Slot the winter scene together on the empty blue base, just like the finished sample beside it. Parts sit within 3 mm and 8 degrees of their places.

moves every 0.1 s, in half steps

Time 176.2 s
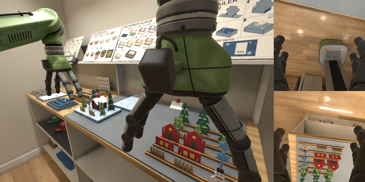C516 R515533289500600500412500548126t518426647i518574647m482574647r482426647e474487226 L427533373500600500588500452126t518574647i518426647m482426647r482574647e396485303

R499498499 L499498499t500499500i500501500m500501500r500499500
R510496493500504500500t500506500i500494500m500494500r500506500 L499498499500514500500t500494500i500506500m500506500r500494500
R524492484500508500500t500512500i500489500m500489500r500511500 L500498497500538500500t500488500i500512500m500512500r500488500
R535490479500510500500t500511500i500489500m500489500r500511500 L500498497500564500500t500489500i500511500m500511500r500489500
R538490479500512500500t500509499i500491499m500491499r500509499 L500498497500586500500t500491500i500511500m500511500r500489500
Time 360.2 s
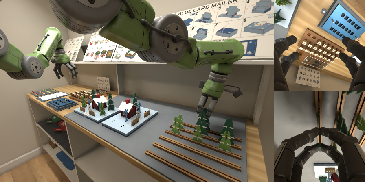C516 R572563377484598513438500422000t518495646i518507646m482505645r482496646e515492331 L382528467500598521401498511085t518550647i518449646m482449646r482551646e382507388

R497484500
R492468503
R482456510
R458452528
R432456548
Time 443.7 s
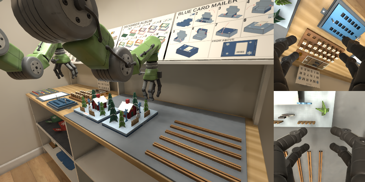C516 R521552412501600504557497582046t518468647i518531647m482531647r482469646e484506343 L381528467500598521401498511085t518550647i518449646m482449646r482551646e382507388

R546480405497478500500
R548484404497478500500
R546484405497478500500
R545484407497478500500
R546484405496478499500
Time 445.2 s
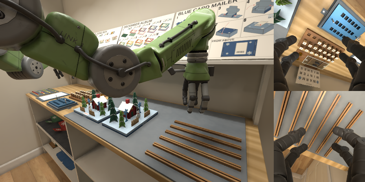C516 R549544356499600500515500599050t518467647i518533647m482533647r482467646e488506316 L382528467500598521401498511085t518550647i518449646m482449646r482551646e382507388

hold
hold
hold
hold
hold
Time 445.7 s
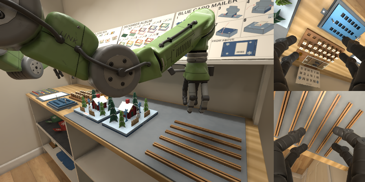C516 R549544356499600500515500599050t518467647i518533647m482533647r482467646e488506316 L382528467500598521401498511085t518550647i518449646m482449646r482551646e382507388

hold
hold
hold
hold
hold
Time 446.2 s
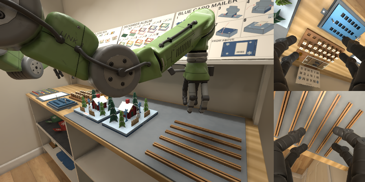C516 R549544356499600500515500599050t518467647i518533647m482533647r482467646e488506316 L382528467500598521401498511085t518550647i518449646m482449646r482551646e382507388

done
